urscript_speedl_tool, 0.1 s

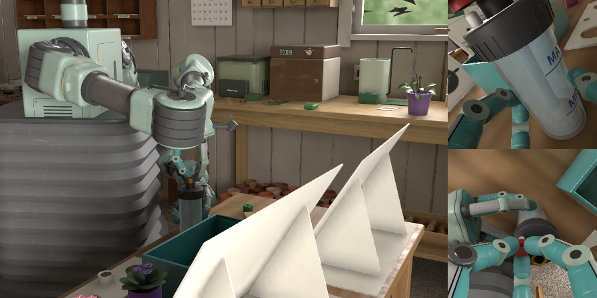R -71 354 1216, 0 100 0, -47 0 -88, 7, tips 0 -12 145, 10 5 146, -10 6 146. L -55 464 1208, 16 16 -97, -99 -2 -16, 32, tips 0 58 146, 6 -4 148, -3 -4 147. Base. Camera 515, 0 23 97, 100 0 0

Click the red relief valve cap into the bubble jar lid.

speedl(in_tool([0.001, 0.001, 0.024, 0.00, 0.00, 0.00]), a=5) # right
rq_move(255) # right
set_thumb([0.000, 0.000, 0.000]) # right
set_index([0.000, 0.000, 0.000]) # right
set_middle([0.000, 0.000, 0.000]) # right
speedl(in_tool([0.000, 0.000, 0.000, 0.00, 0.00, 0.00]), a=5) # left
rq_move(181) # left
set_thumb([0.000, 0.000, 0.000]) # left
set_index([0.000, 0.000, 0.000]) # left
set_middle([0.000, 0.000, 0.000]) # left
set_base([0.000, 0.000, 0.00])
